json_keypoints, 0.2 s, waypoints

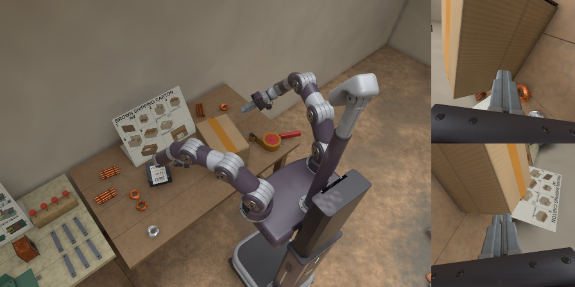R 572 -147 228, 30 81 -50, 22 45 87, 4. L 528 211 153, 10 -82 -57, -10 56 -82, 0. Base. Camera -360 666 1494, 51 -35 -78, -57 -82 -1
{"right": {"points": [535.8, -244.7, 288.1, 569.6, -152.4, 218.2, 574.7, -141.8, 238.7]}, "left": {"points": [515.4, 308.7, 221.0, 527.0, 216.4, 144.4, 529.1, 205.2, 160.9]}, "base": [0.0, 0.0, 0.000]}

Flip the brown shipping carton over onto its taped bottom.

{"right": {"points": [520.5, -242.5, 282.6, 527.9, -149.1, 207.0, 528.7, -137.8, 223.7]}, "left": {"points": [515.5, 308.6, 220.9, 527.1, 216.4, 144.4, 529.1, 205.2, 160.8]}, "base": [0.0, 0.2, 0.000]}
